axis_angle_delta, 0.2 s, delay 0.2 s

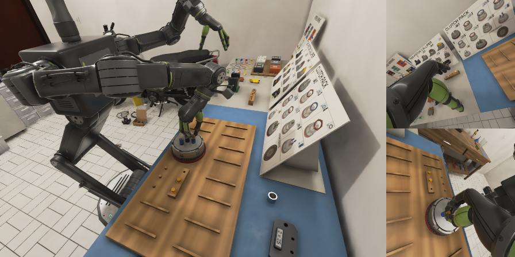R 479 -88 106, 1 0 -100, -73 -68 -1, 4, tips 15 37 124, 24 56 125, 5 56 125, -10 42 56, -22 42 51. L 496 293 317, 0 0 -100, -100 0 0, 96, tips 15 12 123, 21 -106 124, 4 -106 125, -13 -107 122, -28 -104 102. Base. Camera 624 -566 505, -23 77 -60, 97 24 -7

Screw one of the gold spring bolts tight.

right position: -0.1 -0.4 -0.2; rotation: 0.01 0.00 -1.00 54.4; gripper: 0.0; thumb: 0.2 1.9 -0.6; index: -0.1 -0.5 -0.2; middle: 0.0 -0.6 -0.3; ring: 0.0 0.0 0.0; little: 0.0 0.0 0.0
left position: -0.1 0.0 0.0; rotation: 0.56 -0.79 0.22 0.1
